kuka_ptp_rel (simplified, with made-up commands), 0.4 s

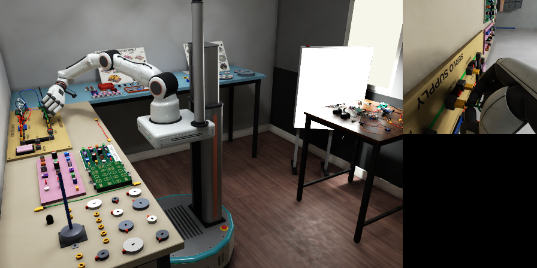R joints 57 67 46 -86 -116 33, 622 -453 908, 78 14 -62, -17 99 0, 0, tips 23 55 153, 27 78 155, 9 62 98, -14 57 86, -30 57 76. Torso joints 528. Base. Camera 605 1500 1516, -41 -82 -39, -89 45 -2

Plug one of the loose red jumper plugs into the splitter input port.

PTP_REL {A1 -0.02, A2 -0.31, A3 0.60, A4 -0.18, A5 0.62, A6 -0.54}
GRIP(5.4)
SET_thumb({thumb_x 0.1, thumb_y -3.3, thumb_z 0.9})
SET_index({index_x -0.4, index_y 3.2, index_z 0.6})
SET_middle({middle_x 0.2, middle_y -0.3, middle_z 2.0})
SET_ring({ring_x 0.1, ring_y -0.1, ring_z 2.2})
SET_little({little_x -0.4, little_y -0.7, little_z 4.3})
